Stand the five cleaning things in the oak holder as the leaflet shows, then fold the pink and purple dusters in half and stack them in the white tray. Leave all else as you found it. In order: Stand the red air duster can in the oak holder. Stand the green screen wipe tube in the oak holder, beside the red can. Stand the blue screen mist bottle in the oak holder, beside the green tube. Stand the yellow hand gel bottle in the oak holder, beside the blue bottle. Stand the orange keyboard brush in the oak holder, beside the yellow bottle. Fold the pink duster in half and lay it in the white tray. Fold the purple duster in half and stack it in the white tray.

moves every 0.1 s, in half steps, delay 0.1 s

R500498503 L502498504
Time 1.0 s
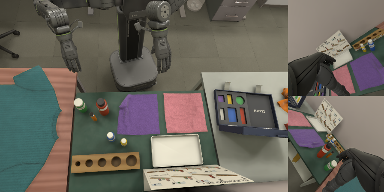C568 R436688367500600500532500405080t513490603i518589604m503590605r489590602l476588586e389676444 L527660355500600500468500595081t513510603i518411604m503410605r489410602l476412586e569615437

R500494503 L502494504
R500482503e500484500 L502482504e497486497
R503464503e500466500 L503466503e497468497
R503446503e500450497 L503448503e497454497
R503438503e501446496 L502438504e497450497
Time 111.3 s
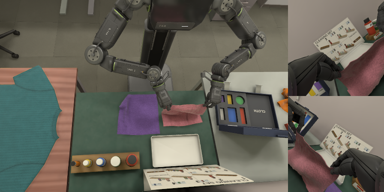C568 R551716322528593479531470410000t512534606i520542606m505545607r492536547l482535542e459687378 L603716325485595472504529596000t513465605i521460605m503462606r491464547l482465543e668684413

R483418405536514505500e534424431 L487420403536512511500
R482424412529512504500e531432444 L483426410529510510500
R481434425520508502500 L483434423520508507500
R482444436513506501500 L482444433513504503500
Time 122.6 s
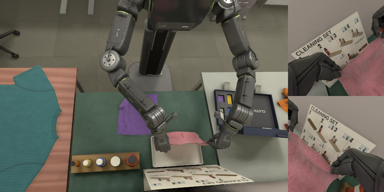C568 R544707271524597501522496402000t512534606i520543606m505545607r492536547l482535542e484667355 L596705274476597500512503599000t513464605i522459605m503462606r491464547l482465543e636671368

R502532446490502499500 L502530446490498499500
R501536450486504501500 L503536452486496498500
R502546459480506501500 L502544459480494498500
R500562470473508500500 L501562472473492497500
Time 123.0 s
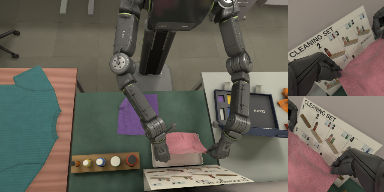C568 R545712262524597496520491403000t512534606i520542606m505545607r492536547l482535542e492668354 L596711266477597494511509599000t513464605i522459605m503462606r491464547l482465543e629670365

R499576486467508501500 L500576484467492498500
R499586499466508499500 L500586500466492499500
R499586510469508499500 L499586510469494499500
R500576516476506497500 L498576517477496499500
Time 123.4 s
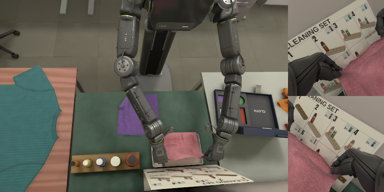C568 R545728259524594475515471405000t512534606i520542606m505545607r492536547l482535542e496677357 L597726262478594474506528596000t513464605i522459605m503462606r491464547l482465543e625680368

R499566523483504498500 L497566521487496499500
R496562529i498490496 L496564529494498500500
R496560534500500500500 L498562536503500500500
R497548537514496502500e496502502 L498550541516504500500
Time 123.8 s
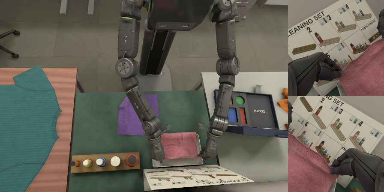C568 R544739262524592469514465407000t513533606i521541605m505545607r492536547l482535542e497686362 L596739266479593469505533594000t513464605i522459605m503462606r491464547l482465543e624687372

R497534540526494501500t501521493m499488494 L498536541526506501500
R495524541536492502500 L497526543533508502500
R494520543541490502500 L497520543536510502500
R495514539538490502500 L497516540534510501500
